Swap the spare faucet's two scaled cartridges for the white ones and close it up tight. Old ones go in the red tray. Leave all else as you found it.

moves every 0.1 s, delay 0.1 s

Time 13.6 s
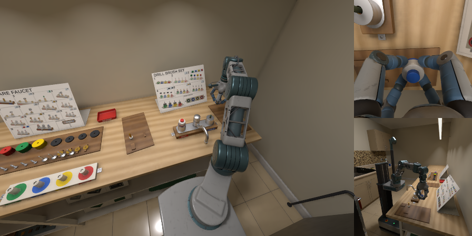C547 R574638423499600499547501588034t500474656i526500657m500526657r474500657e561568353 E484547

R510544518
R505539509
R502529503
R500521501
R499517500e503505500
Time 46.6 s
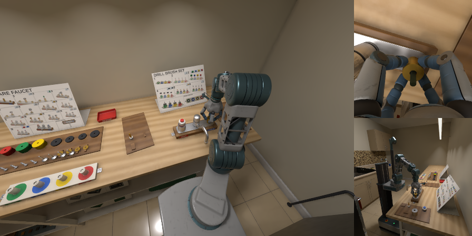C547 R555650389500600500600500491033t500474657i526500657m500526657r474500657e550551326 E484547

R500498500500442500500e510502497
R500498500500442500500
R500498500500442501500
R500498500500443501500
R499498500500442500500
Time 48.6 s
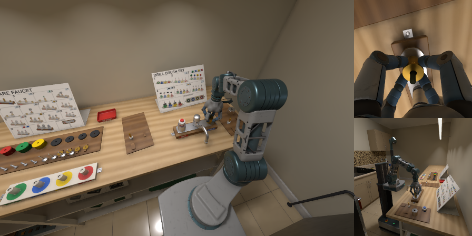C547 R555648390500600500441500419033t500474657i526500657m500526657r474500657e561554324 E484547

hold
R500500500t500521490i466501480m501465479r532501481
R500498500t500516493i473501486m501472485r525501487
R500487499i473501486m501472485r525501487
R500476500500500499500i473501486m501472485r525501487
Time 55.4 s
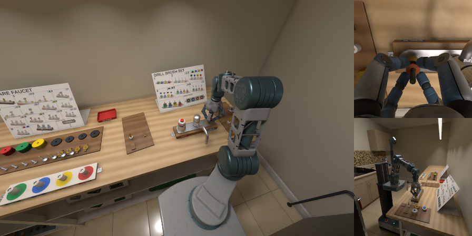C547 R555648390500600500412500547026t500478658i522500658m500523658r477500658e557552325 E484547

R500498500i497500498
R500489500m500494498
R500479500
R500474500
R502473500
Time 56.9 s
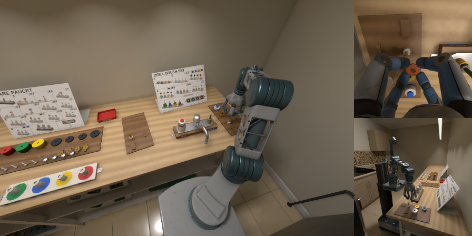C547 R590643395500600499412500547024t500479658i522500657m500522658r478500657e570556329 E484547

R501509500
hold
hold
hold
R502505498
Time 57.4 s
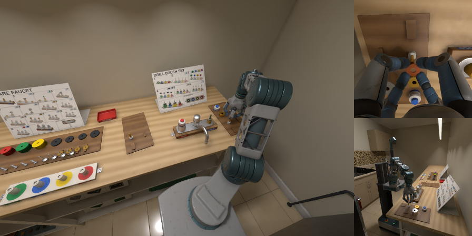C547 R592648395500600500412500547024t500479658i522500657m500522658r478500657e572558331 E484547

R504510496
R503512496
R501512499
R499515500e505505503
R500518500
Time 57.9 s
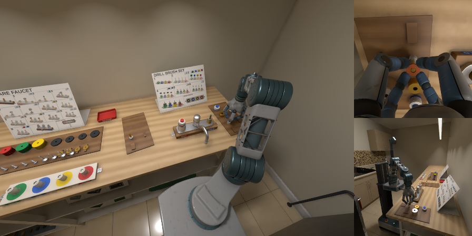C547 R593653394500600500412500547024t500479658i522500657m500522658r478500657e573558332 E484547

R501519499
R500517500
R500510500
R500503500
hold
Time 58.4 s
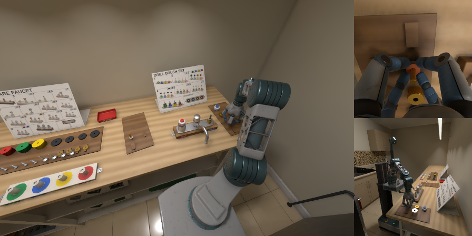C547 R593661394500600500412500547024t500479658i522500657m500522658r478500657e575561334 E484547

hold
R500500500500499500500t500502499i498500499m500497499r502500499
R500500500500497500500t500499500i501500500m500499500r501500500
R500500500500496500500t500498500i502500500m500502500r498500500
R500499500500497500500t500496500i504500500m500504500r496500500
R500496500500498500500t500493500i506500500m500507500r493500500
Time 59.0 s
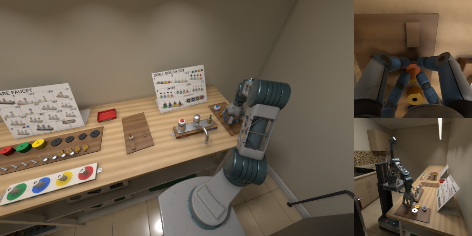C547 R593661394500600500410500544026t500477658i523500657m500523658r477500658e575561334 E484547

R500492500i504500500m500505500r495500500
R500489500500503500500t500497500
R500486500500505500500i501500500
R500478500500504500500
R499469500
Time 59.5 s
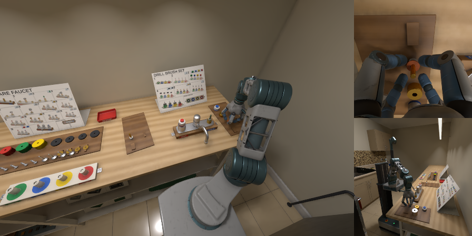C547 R593657394500600500411500545039t500471658i528500657m500529658r471500658e574560332 E484547

R493462499
R485460498
R473464497
R464472496
R457481495
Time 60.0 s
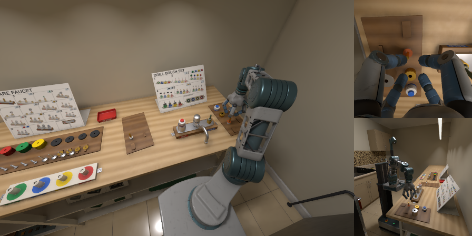C547 R587638394500600501412500547039t500471658i528500657m500529658r471500658e569555326 E484547

R454487495
R453493494
R454499494
R460507495
R469513496
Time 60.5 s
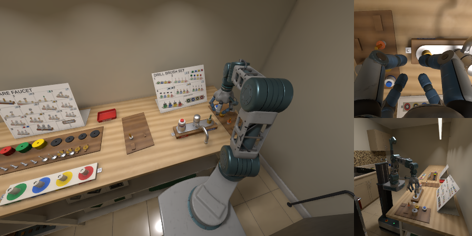C547 R563632391501600500412500547039t500471658i528500657m500529658r471500658e559551320 E484547

R483518498
R494521499
R499521500
R500517500
R501509500
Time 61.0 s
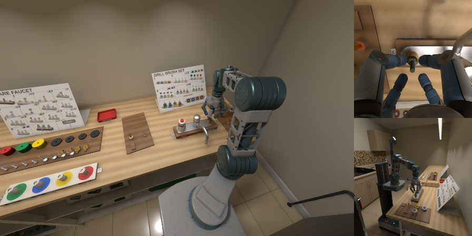C547 R555641389500600500412500547039t500471658i528500657m500529658r471500658e557551322 E484547

R501503500
hold
hold
Rt500506500i496500500m500494500r505500500
hold
Rt500506500i496500500m500494500r505500500
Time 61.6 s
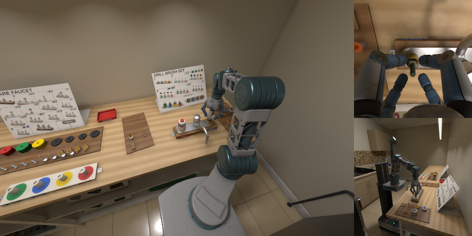C547 R555644389500600500412500547036t500472658i528500657m500528658r472500658e557551323 E484547

Rt500506500i496500500m500494500r505500500
Rt500506500i496500500m500494500r505500500
Rt500506499i496500500m500494499r505500500
Rt500506499i495500500m500494499r505500500
Rt500505500i495500500m500494500r505500500
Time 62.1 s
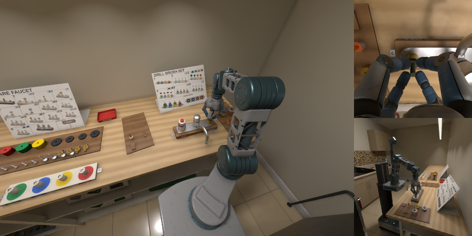C547 R555644389500600500412500547017t500483658i521500657m500519658r480500658e557551323 E484547

Rt500504500i495500500m500495500r505500500
Rt500505500i495500500m500495500r505500500
Rt500500499i495500500m500499500r505500500
Ri495500500r506500499
Rt500499499i495500500m500500499r501500499
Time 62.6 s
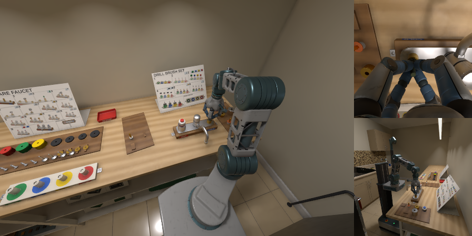C547 R555644390500600500412500547007t500488658i514500657m500514658r486500658e557551323 E484547

Rt500504498i494500497m500492496r507500496
Rt500514493i481500488m500478487r521500487
Rt500518490i474500482m500471482r529500482
R500496500
R500488500
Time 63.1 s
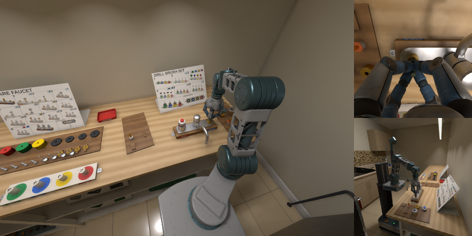C547 R555644389500600500412500547004t500489656i511500657m500512657r488500657e557551323 E484547

R500478500
R500469500r527500482e503498491
R500463500
R500462500t500518489i473500480m500470479r530500479
R491469500501504500500t500520487i470500477m500467476r533500475
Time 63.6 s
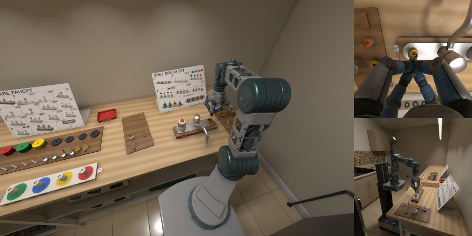C547 R555629389500600500412500547004t500489656i511500657m500512657r488500657e557550319 E484547

R475478499502511500500t500522485i467500474m500464472r536500472
R461486497503517501500
R450492497504520501500
R446495498505521502500
R444496498505522503500
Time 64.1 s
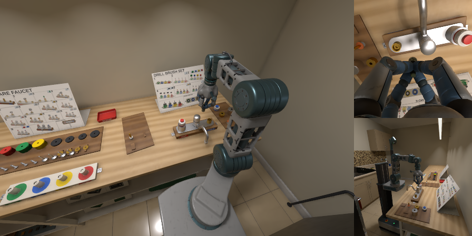C547 R538620389500600506426496567003t500490656i511500656m500512657r489500657e552549315 E484547

R444497498505522504500
R444498499505522505500
R445499499505521506500
R445499500504521507500
R444500500504522508500
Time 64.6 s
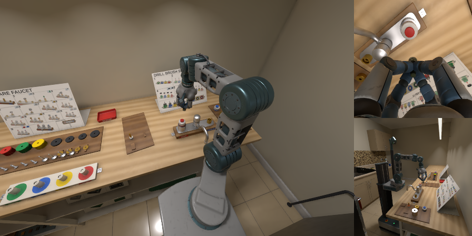C547 R508619388496599516459484590003t500490656i511500656m500512657r489500657e543548313 E484547

R444501500503522509500
R445501500503521509500e482502509
R446501502502521510500
R445502502502521511500i468500476
R444503503501521511500
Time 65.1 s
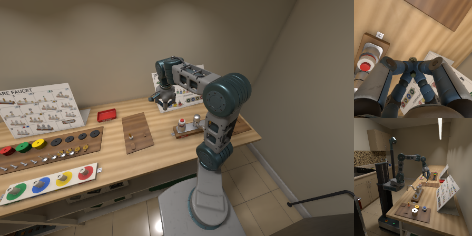C547 R479619389489597523500477597003t500490656i511500656m500512657r489500657e532549318 E484547

R445504503500520512500
R446504504500520512500
R446505505500520513500
R445506505499520513500
R446507506498520513500
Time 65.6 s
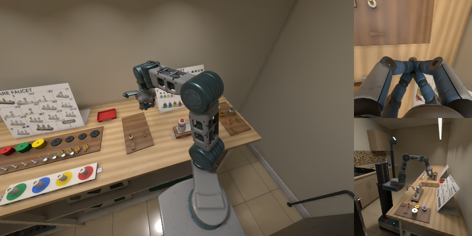C547 R449622391479593529540481590003t500490656i511500656m500512657r489500657e517550323 E484547

R446507508498520513500
R446508509497519514500
R447509510496519514500
R448510511496519514500
R448511512496519514500
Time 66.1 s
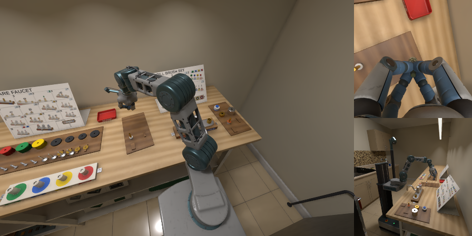C547 R420626395469589532572500570003t500490656i511500656m500512657r489500657e499555329 E484547

R448512514496519514500t500521486i468501476m500463471r536501471
R449514516495519514500
R451516518495518514500
R452518521495518514500
R457518522495517514500
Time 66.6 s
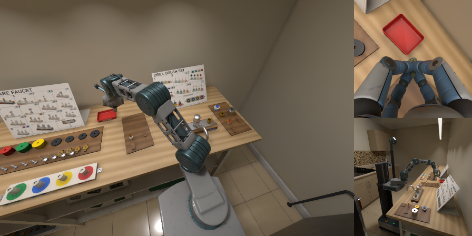C547 R393633402460584536588525541003t500489656i511500656m500512657r489500657e479567336 E484547

R464517521495515512500
R475513517497511509500
R486509512498506506500
R493505508499504504500
R495503507500503503500t500519488i471501479m501466474r534501474
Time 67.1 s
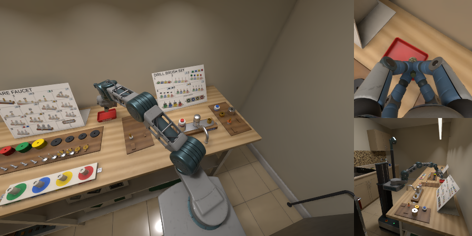C547 R378640410454580538589541520003t500490656i511500656m500512657r489500657e465581341 E484547

R496503505500502502500t500514492i478501486m501472481r527501481
Ri478501486m501472481r527501481
Ri478501486m501472481r528501481
R500499500i478501486m501472481r528501481
Ri478501486m501472481r528501481
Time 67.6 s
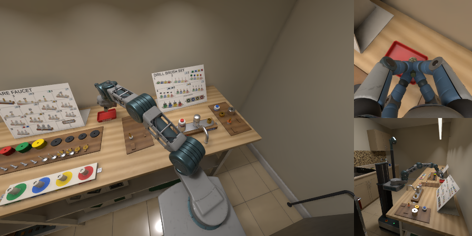C547 R377641412453579539588543518003t500489656i511500657m500512657r489500657e464583342 E484547

R500500500i478501486m501472481r528501481
R498502504i478501486m501472481r528501481
R492507510i478501486m501472481r528501481
R489516512i478501486m501472480r528501481
R490524510501500500500i478501486m501472480r528501481
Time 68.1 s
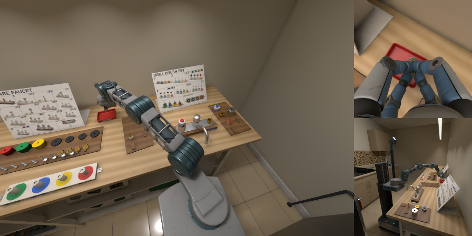C547 R374643415453579539588543517003t500489656i511500657m500512657r489500657e461587343 E484547

R494526507t500516491i476501485m501470479r529501480
R498527503i476501485m501470479r529501480
R499524501t500515491i478501486m501472480r528501481
R500519500i478501486m501472480r528501481
R500511500i478501486m501472480r528501481
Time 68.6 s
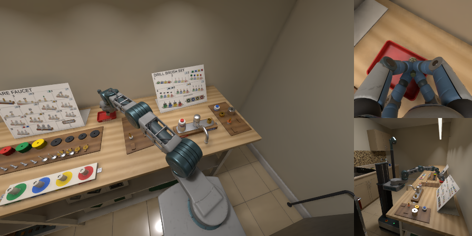C547 R372657417454579540588543518003t500489656i511500657m500512657r489500657e458596345 E484547

Ri478502486m501472480r528501481
R501501500i478502486m501472480r528501481
Ri478502486m501472480r528501481
Ri478502486m501472480r528501481
Rt500508496i489501494m501485492r515501492
R500501500501499499500t500500501i500500499m500499500r501500500
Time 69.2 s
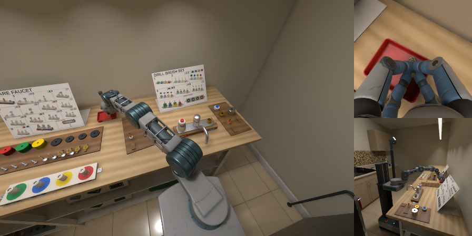C547 R372658417453579540588543518003t500489656i511500657m500512657r489500657e458597345 E484547

R500501500502497498500t500498500i502500500m500502500r498500500
R500501500502497498500t500496500i504500500m500504500r496500500
R501499500501498499500t500489499i511500500m500511499r489500499
R502494498t500486500i513500500m500513499r487500499
R503491497499501501500t500491501i509500501m500509500r491500500e506493500
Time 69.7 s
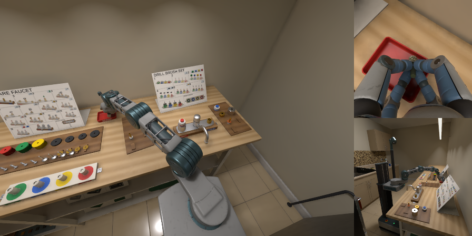C547 R372659417454579540589541522014t500483656i517500657m500517658r483500658e458597345 E484547

R503489497498503502500i504500500m500504500
R505487496498504502500i501500500
R507482494
R515477489501497498500
R528474482503491493500
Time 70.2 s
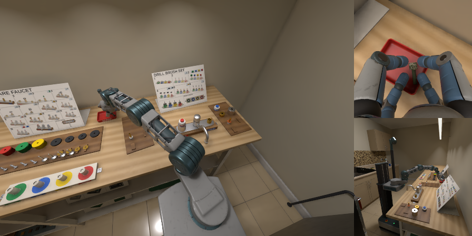C547 R375652415453579541588543518032t500474657i525500657m500526657r475500658e461590344 E484547

R540474477505487489500
R546475477505485488500
R549478480505485487500
R551481483505485487500
R552484485505485487500
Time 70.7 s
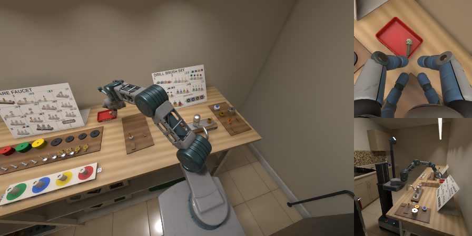C547 R395639405458582538588526540032t500474657i525500657m500526657r475500658e478569338 E484547

R554486487504485487500
R554487489504485486500
R555488490504484486500
R555490490504484487500
R556491492503484487500e539488490
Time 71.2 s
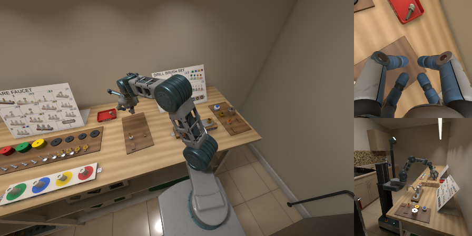C547 R423632398467587536576502565032t500474657i525500657m500526657r475500658e499557331 E484547

R556491494503484486500
R556492495502484487500
R556493494501484487500
R557494495501483487500
R557495496501483487500
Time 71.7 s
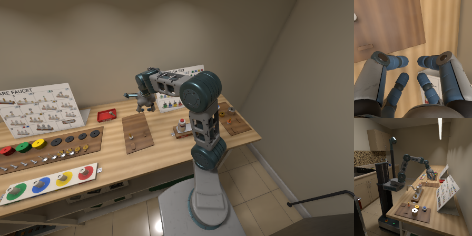C547 R452628394477591533553483583032t500474657i525500657m500526657r475500658e519551325 E484547

R556496497500483488500
R556496498500483488500
R557496498499483488500
R557497498499483488500
R557497499498483489500
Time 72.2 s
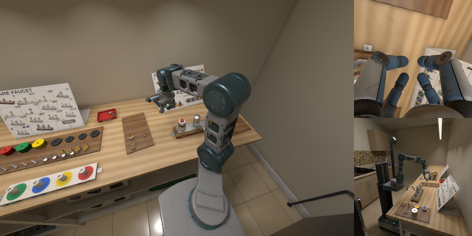C547 R482626392487595529520474594032t500474657i525500657m500526657r475500658e534549318 E484547

R557498500497483490500
R557498500497483490500
R557499500497483491500
R556499500496482492500
R557500501496482492500e518500498
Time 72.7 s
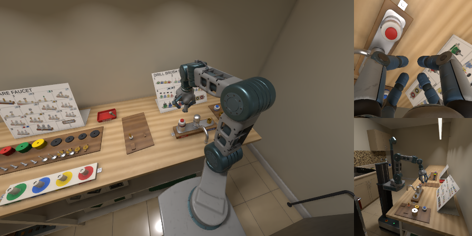C547 R512625392495597523485477596032t500474657i525500657m500526657r475500658e545548313 E484547

R557500501496482493500e517501500
R557500501495482494500e515501502
R556501501495482494500e514502504
R556502502495482495500
R557502502495482496500
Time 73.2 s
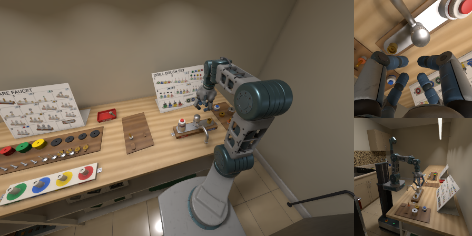C547 R543625392500599514452488587032t500474657i525500657m500526657r475500658e554549313 E484547

R557503502495482497500
R556504503495482498500
R556505503495482498500
R556506503496481499500
R553507503496482500500
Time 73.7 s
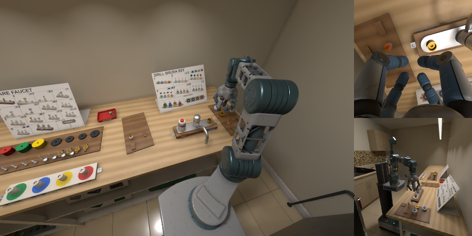C547 R573626393501600505426498567032t500474657i525500657m500526657r475500658e563551319 E484547

R548510503496484500500
R534520502497489500500
R515535501499495500500
R503541500
R499538501
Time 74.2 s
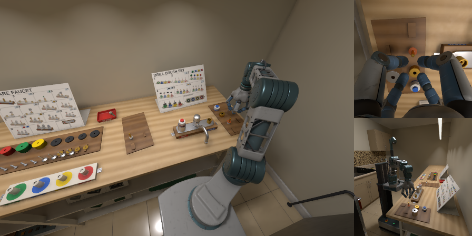C547 R593636394500600499412500547032t500474657i525500657m500526657r475500658e572556327 E484547

R499526501
R499512500
R499502499
hold
hold
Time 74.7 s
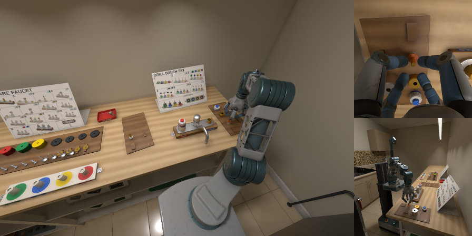C547 R593647394500600500412500547032t500474657i525500657m500526657r475500658e573558330 E484547

R500509500
R500519500501499500500
R500522500
R500519500500500500500
R499511500
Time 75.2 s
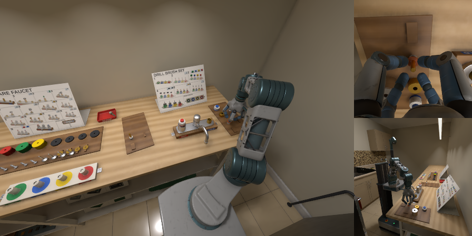C547 R593653394500600500412500547032t500474657i525500657m500526657r475500658e573559331 E484547

hold
hold
hold
Rt500505500i495500500m500495500r505500500
hold
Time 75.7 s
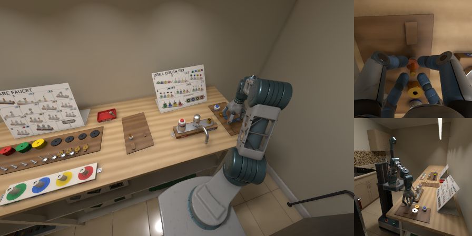C547 R593656394500600500412500547032t500475657i525500657m500526657r475500658e574560332 E484547

Rt500505500m500495500r505500500
Rt500505500i495500500m500495500r505500500
Rt500505500i495500500m500495500r505500500
Rt500505500i495500500m500495500r505500500
Rt500505500i495500500m500495500r506500500
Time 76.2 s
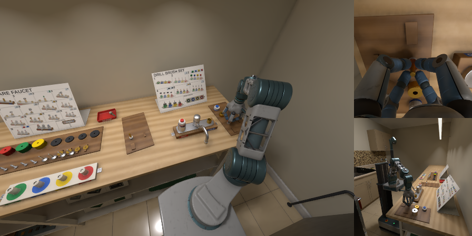C547 R593656394500600500412500547015t500483658i518500657m500518657r482500658e574560332 E484547

Rt500505500i495500500m500495500r506500500
Rt500505500i495500500m500495500r506500500
Rt500501500i495500500m500495500r503500500
Rt500503498i496500498m500496498r505500497
Rt500507496i491500494m500490494r511500494
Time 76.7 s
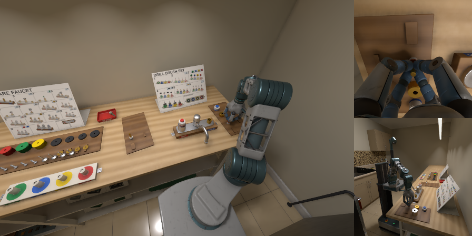C547 R593656394500600500412500547007t500487658i513500659m500513659r487500659e574559332 E484547

Rt500511494i486500491m500485491r516500490
Ri485500491m500485491
R500499500
R500492500
R500483500
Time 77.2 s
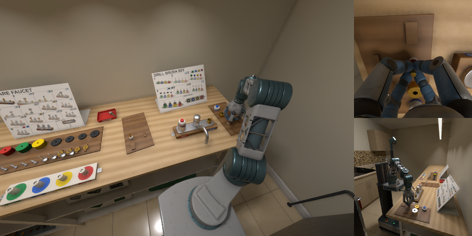C547 R593656394500600500412500547004t500489657i512500657m500512657r489500657e574560332 E484547

R500477500
R499473500e499496490
R492466499e496494488
R483461497
R470465496
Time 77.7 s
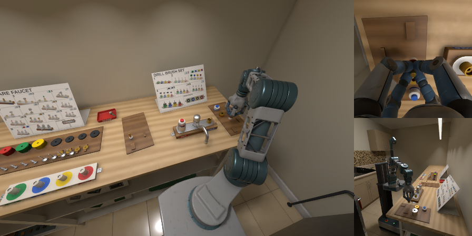C547 R591641394500600501412500547004t500489657i512500657m500512657r489500657e572557328 E484547

R460474495
R455482494
R452489494
R450496494
R452502494
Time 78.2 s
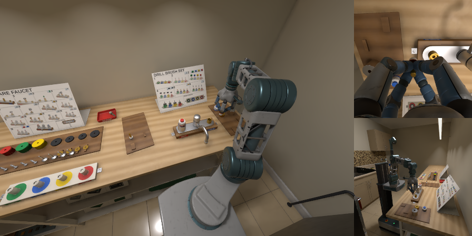C547 R569630391501600501412500547004t500489657i512500657m500512657r489500657e563552321 E484547

R464507496
R478510498
R490508499
R497503499
hold
